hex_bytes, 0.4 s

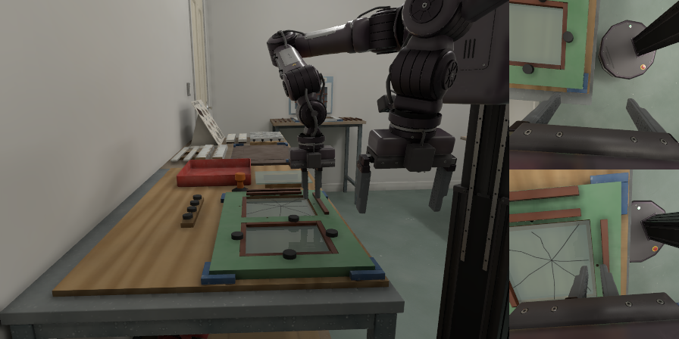R 143 269 853, 3 100 0, 100 -3 2, 20. L 230 187 529, 0 98 20, 100 0 2, 110. Camera 330, 0 23 97, 100 2 0

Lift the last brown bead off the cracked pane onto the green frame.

8044037CB6E37FD7FED20800800800800800800001
